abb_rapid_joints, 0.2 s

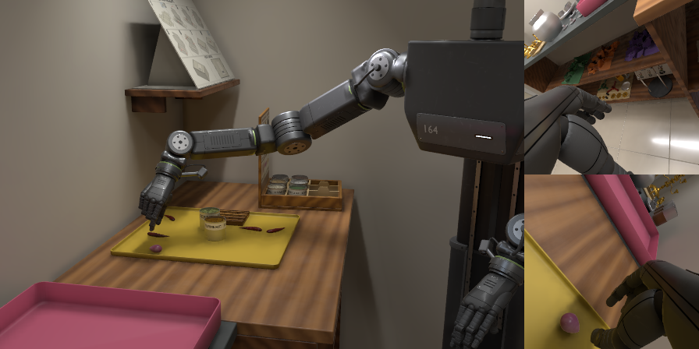R joints 16 54 1 61 81 -62 -76, 501 -565 79, 16 -20 -97, 78 62 0, 18, tips 12 18 105, 13 60 106, 6 36 62, -8 34 56, -18 33 50. L joints -7 54 -58 135 -16 -67 68, 268 149 3, 0 0 -100, -98 18 0, 81, tips 13 10 103, 18 -89 104, 3 -90 105, -11 -90 102, -24 -88 86. Torso joints 832. Base. Camera 1141 583 521, -63 -74 -24, -76 65 0
T_ROB_R: MoveAbsJ [16.0,54.4,1.0,60.7,81.1,-61.6,-75.9], vmax, fine, tool0;
T_ROB_R: g_MoveTo 17.7;
T_ROB_R: Set_thumb [12.1,18.2,104.7];
T_ROB_R: Set_index [12.9,60.5,105.9];
T_ROB_R: Set_middle [5.7,36.5,62.1];
T_ROB_R: Set_ring [-8.4,33.7,55.7];
T_ROB_R: Set_little [-18.3,32.7,49.8];
T_ROB_L: MoveAbsJ [-6.9,53.5,-58.5,135.0,-15.8,-66.7,67.7], vmax, fine, tool0;
T_ROB_L: g_MoveTo 80.6;
T_ROB_L: Set_thumb [12.6,10.3,103.3];
T_ROB_L: Set_index [17.7,-89.0,104.3];
T_ROB_L: Set_middle [3.3,-89.5,105.3];
T_ROB_L: Set_ring [-10.6,-90.1,102.1];
T_ROB_L: Set_little [-23.7,-87.9,85.7];
Set_torso [831.7];
Set_base [0.0,0.0,0.0];

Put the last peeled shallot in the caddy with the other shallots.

T_ROB_R: MoveAbsJ [15.6,54.6,1.2,61.0,81.2,-61.6,-75.7], vmax, fine, tool0;
T_ROB_R: g_MoveTo 18.1;
T_ROB_R: Set_thumb [12.3,17.9,104.7];
T_ROB_R: Set_index [12.9,60.4,105.9];
T_ROB_R: Set_middle [5.7,36.5,61.5];
T_ROB_R: Set_ring [-8.4,33.9,55.4];
T_ROB_R: Set_little [-18.0,32.9,49.3];
Set_base [0.0,0.1,0.0];
